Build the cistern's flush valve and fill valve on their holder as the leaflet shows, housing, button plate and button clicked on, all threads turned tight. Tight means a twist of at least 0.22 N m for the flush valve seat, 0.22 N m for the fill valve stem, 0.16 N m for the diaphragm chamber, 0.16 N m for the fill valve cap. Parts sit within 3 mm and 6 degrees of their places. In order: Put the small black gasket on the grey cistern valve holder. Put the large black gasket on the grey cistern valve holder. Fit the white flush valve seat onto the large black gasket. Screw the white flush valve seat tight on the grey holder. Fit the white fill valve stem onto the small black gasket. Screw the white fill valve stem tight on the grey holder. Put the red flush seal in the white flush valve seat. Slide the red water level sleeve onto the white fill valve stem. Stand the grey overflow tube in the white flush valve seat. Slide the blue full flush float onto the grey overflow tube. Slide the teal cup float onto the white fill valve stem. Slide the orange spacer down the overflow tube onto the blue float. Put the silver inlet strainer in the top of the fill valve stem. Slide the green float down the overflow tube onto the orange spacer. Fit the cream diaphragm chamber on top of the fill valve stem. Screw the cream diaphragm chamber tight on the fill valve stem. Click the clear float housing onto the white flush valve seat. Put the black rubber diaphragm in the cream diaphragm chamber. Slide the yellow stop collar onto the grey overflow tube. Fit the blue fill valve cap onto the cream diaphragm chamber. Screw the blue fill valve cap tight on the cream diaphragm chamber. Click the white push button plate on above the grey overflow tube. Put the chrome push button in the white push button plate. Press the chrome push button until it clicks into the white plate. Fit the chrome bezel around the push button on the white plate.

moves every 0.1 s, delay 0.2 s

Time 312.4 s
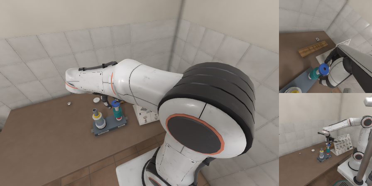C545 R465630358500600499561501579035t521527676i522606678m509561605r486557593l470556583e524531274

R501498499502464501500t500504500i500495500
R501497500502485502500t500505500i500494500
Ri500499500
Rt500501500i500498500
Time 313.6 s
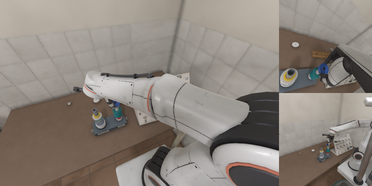C545 R465630358499600500521500598023t520536676i522598678m509562597r486557587l470557579e539533261

R500501500499520499500
R500501500499519500500t502514497i502486497m500501498r499502498
R501501500499519500500
R501501500500519499500m500501501r500502500
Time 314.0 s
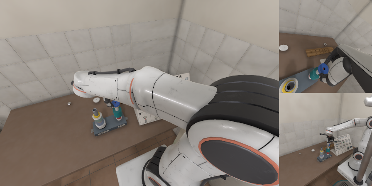C545 R465630358499600500549500587023t521535676i522598678m509562593r486558583l470558575e532532268

R500501500500520499500
R500501500499519499500
R501501500499519500500
R501501500499519500500
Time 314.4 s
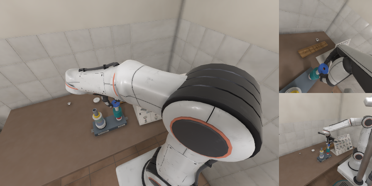C545 R465630358499600501572500570024t521535676i522598678m509563593r486560583l470558575e525531273

R501501500499519500500
R500501500499519500500
R501501500500519500500
R501501500500520499500
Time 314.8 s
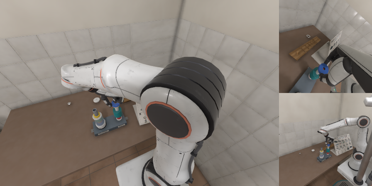C545 R465630358499600500588501547024t521535676i522598678m509563594r486560583l470558575e517532279

R501502500499520499500
R501502500499519500500
R501501500499519500500t504515497i501485497
R501501500499519500500
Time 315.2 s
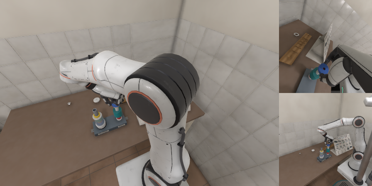C545 R465630358500600501598500520024t520535676i522598678m509563594r486560583l470558575e511533284

R501501500499520500500t505517496i501484496
R502501500500520500500t506518496i501482496m500500499
R502501499500520501500
R501501499499517501500t508520495i502481495m500500498r500501499l500501499
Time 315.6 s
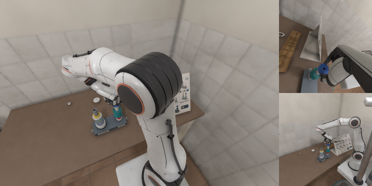C545 R465630358500600500600500491024t518535676i522598678m509563594r486560583l470558575e506535290

R501501499499512500500t508522495i502480495r500501498
R501501499500508500500
R501499500500498501500t511524494i502479494m500501499l500500499
hold
